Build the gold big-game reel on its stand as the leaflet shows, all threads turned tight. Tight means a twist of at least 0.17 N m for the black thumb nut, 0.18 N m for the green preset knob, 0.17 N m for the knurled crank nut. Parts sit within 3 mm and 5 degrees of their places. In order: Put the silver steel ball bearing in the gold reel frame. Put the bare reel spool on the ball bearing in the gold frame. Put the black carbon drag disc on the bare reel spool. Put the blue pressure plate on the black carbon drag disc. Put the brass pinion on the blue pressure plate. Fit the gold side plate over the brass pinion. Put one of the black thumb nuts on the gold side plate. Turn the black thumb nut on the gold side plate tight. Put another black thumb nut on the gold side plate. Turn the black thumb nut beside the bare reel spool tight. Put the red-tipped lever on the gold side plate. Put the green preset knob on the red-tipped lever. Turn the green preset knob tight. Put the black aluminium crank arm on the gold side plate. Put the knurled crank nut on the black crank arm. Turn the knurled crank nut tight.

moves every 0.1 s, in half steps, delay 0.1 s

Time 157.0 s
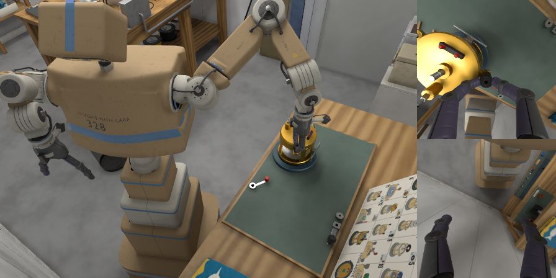C548 R379680385500600500599500484126t500426646i500574647e327598401 L560710425500600500497500400016t500516645i500483645e535609464

L500494504500542500500
L500494504500532500500
L500494504500520500500
L500494504500516498500
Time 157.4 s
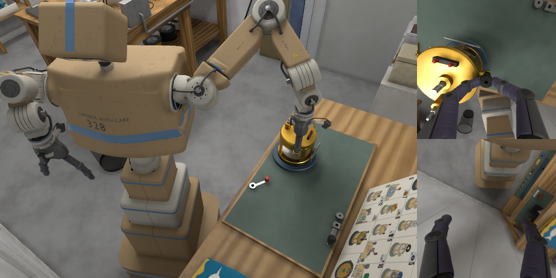C548 R379680385500600500599500484126t500426646i500574647e327598401 L560710425500600500470500405017t500516645i500483645e535609463

L500494504500514498500
L500492504498514500500
L500494504498514500500e502504504
L500494504500514500500
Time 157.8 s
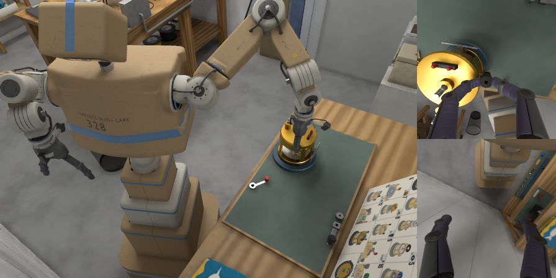C548 R379680385500600500599500484126t500426646i500574647e327598401 L560710425500600500461500408017t500516645i500483645e534608463

L500494504500514500500
L500494504500514500500
L500492504500514498500
L500494504500514498500
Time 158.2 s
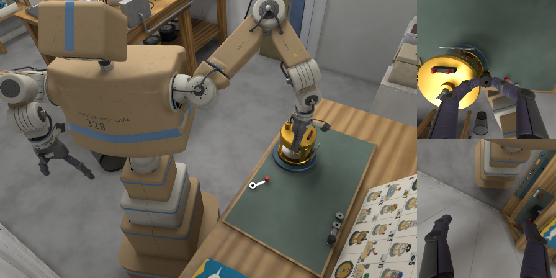C548 R379680385500600500599500484126t500426646i500574647e327598400 L560710425500600500452500412017t500516645i500483645e535608463

L500494504500516500500
L500494504500516500500e500504502
L498498502500498500500
hold
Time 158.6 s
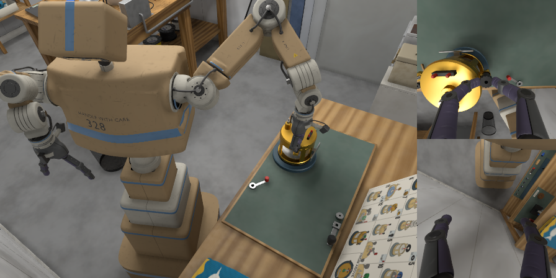C548 R379680385500600500599500484126t500426646i500574647e327598401 L560710425500600500443500418017t500516645i500483645e535608463

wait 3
Lt500466479i500548464
Lt500484493i500524489
Lt500501500i500500501
L498494502t500503500i500498500
Lt500503500i500497500
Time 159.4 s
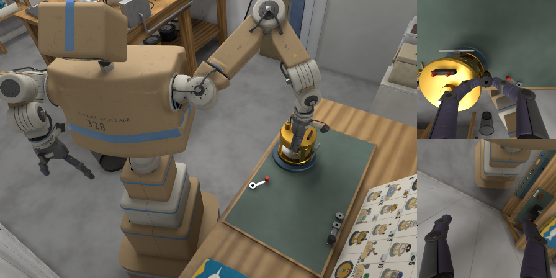C548 R379680386500600500599500484126t500426646i500574647e327598401 L560710425500600500447500415019t500518645i500482646e535609463

L498496502
hold
hold
L500476502t500502500i500498500e508546536
L506456506498496500500t500505501i500495501e508562548
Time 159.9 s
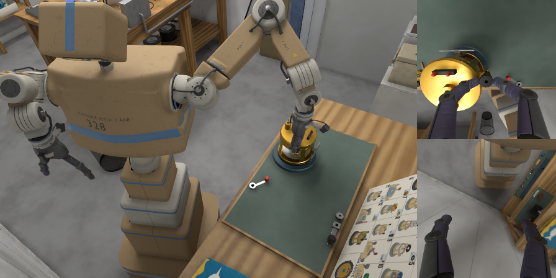C548 R379680386500600500599500484126t500426646i500574647e327598401 L560710425500600500446500416024t500521645i500480646e535609463

L521448521498484500500t500505501i500495501e504554538
L536450534500468500500t500504501i500496501e503532518
L560460549502448500500e506516504
L579474564502432502500e505492488
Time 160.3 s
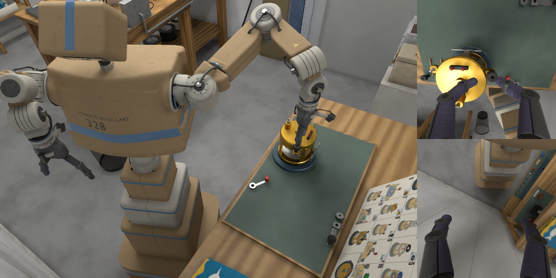C548 R379680386500600500599500484126t500426646i500574647e327598400 L565701428500600499456499410034t500525646i500475647e535619472

L596496577502420502500t500501500i500499500e510474468
L602514581502416498500e518472455
L594522581502422496500e526492455
L575524576502430496500e527518469
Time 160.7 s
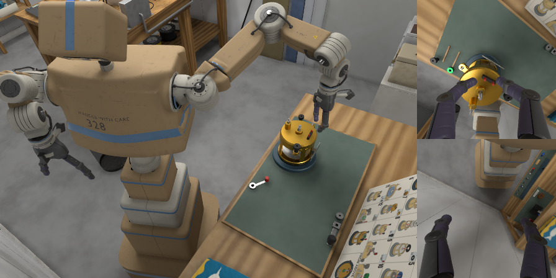C548 R379680386500600500599500484126t500426646i500574647e327598400 L583699442498600499507499400036t500527646i500474647e538616466

L542526580502434496500
L510528587502436498500
L485540601500432498500
L473554607500430498500e477536555
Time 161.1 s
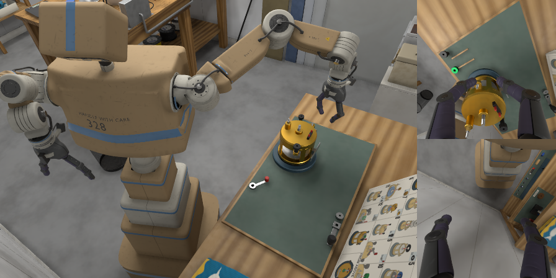C548 R379680385500600500599500484126t500426646i500574647e326598401 L593705458499600499553500415036t500527646i500474647e541620465

L467572615502424498500e477546555
L467578609502428500500e484530533
L469576601502434500500e491518518
L472564589502442500500e495518512
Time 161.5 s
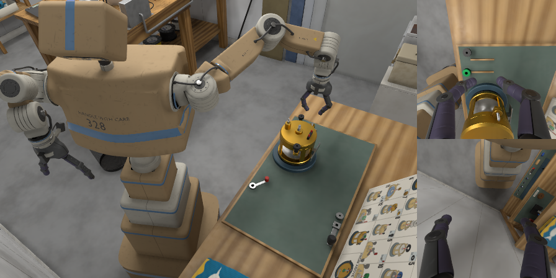C548 R379680386500600500599500484126t500426646i500574647e327598400 L588719479500600499588500452036t500527646i500474647e536628475

L479548559500460498500e497528514
L486538535500476498500e499534512
L493524516
L498512506
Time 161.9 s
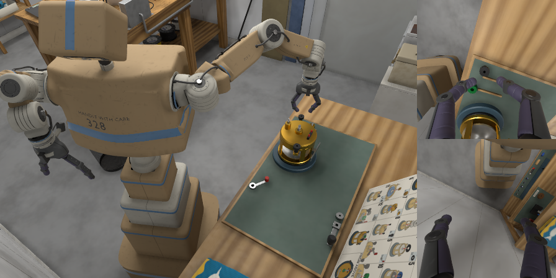C548 R379680386500600500599500484126t500426646i500574647e327598400 L584731493500600499598500481037t500527646i500474647e535633478

L500504500502500500500
L498502500
L498500500
hold
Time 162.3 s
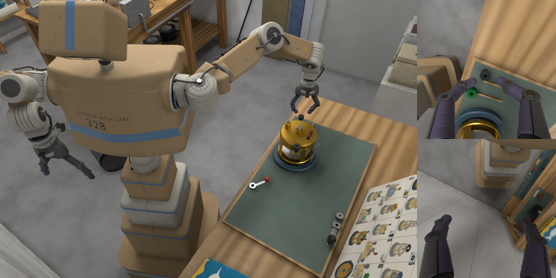C548 R379680386500600500599500484126t500426646i500574647e327598400 L583733494500600500598500482037t500527646i500474647e536635478

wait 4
L498496498
hold
hold
hold
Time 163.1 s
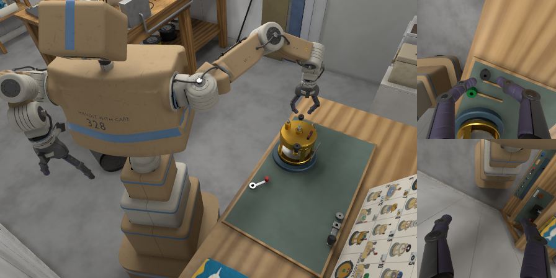C548 R379680386500600500599500484126t500426646i500574647e327598400 L583733493500600500598500482037t500527646i500474647e536635478

L496508500
L494516500
L494522500
L496522502
L498520502
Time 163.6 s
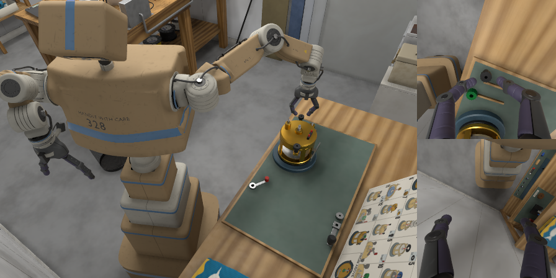C548 R379680386500600500599500484126t500426646i500574647e327598400 L583737493500600500598500482037t500527646i500474647e536637478

L498516502
L498510500
hold
hold
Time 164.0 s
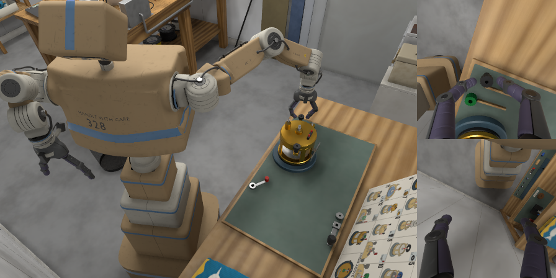C548 R379680386500600500599500484126t500426646i500574647e327598400 L583741493500600500598500482037t500527646i500474647e536640478

Lt500494500i500506500
Lt500499500i500503500
Lt500494498i500510497
Lt500495500i500505500
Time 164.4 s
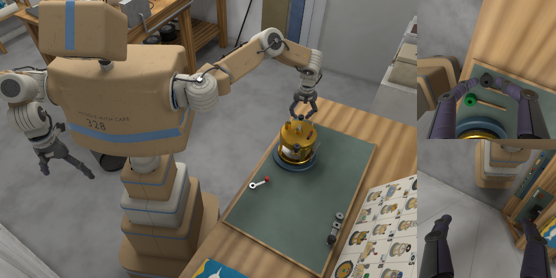C548 R379680386500600500599500484126t500426646i500574647e327598400 L583741493500600500598500482030t500524646i500477647e537640478

Lt500496500i500504500
Lt500498501i500502501
Lt500498499i500507498
Lt500491497i500516494
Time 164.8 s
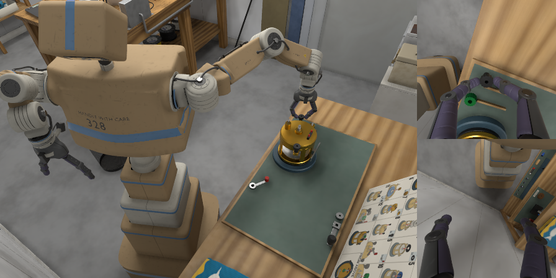C548 R379680386500600500599500484126t500426646i500574647e327598400 L583741493500600500598500482022t500520646i500481646e537640478

Lt500486494i500522490
Li500520491
Lt500484494i500521491
hold
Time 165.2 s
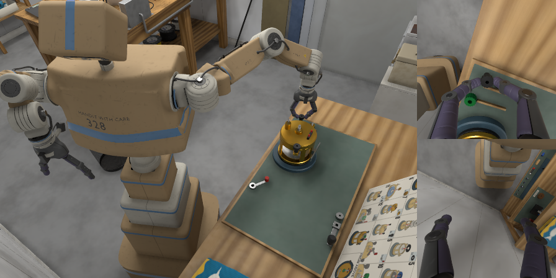C548 R379680386500600500599500484126t500426646i500574647e327598400 L583741493500600500598500482019t500519645i500484645e537640478

hold
L498476498500496500500
L498456496500486500500
L497450488500462500500e494454496
L497458478498438500500e498454490
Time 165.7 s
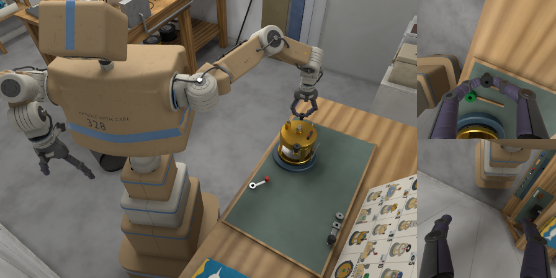C548 R379680386500600500599500484126t500426646i500574647e327598400 L583737493500600500599500486018t500519645i500484645e536637479

L498458468498416500500e501450484
L500452462500402500500e499444480
L498450460500394500500e499442476
L496450460498392500500e499444472
